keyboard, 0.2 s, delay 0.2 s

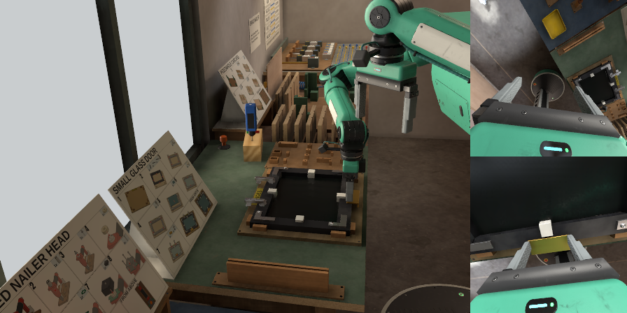R 329 778 1421, 0 100 -1, 24 1 97, 77. L 281 355 948, 1 100 0, -56 0 83, 110. Base. Camera 821, -2 41 91, 100 6 0

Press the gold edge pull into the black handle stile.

R> f3 x23
